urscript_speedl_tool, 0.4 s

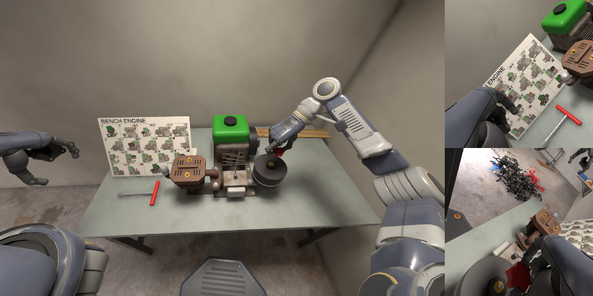R 203 413 360, 0 100 0, -94 0 -33, 20, tips 17 24 106, 18 71 108, 6 45 63, -10 43 55, -22 42 50. L -410 308 219, 1 100 0, -26 0 -97, 44, tips 15 -6 120, 15 -88 122, 7 -44 74, -10 -40 66, -21 -39 59. Base. Head 5 47. Camera 671, 0 73 68, 100 0 0

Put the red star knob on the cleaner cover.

speedl(in_tool([-0.006, 0.010, 0.037, 0.00, 0.00, -0.70]), a=5) # right
rq_move(242) # right
set_thumb([0.000, 0.000, 0.000]) # right
set_index([0.000, 0.000, 0.000]) # right
set_middle([0.000, 0.000, 0.000]) # right
set_ring([0.000, 0.000, 0.000]) # right
set_little([0.000, 0.000, 0.000]) # right
speedl(in_tool([0.000, 0.000, 0.000, 0.00, 0.00, 0.00]), a=5) # left
rq_move(137) # left
set_thumb([0.000, 0.000, 0.000]) # left
set_index([0.000, 0.000, 0.000]) # left
set_middle([0.000, 0.000, 0.000]) # left
set_ring([0.000, 0.000, 0.000]) # left
set_little([0.000, 0.000, 0.000]) # left
set_base([0.000, 0.000, 0.000])
set_head([0.00, 0.00])
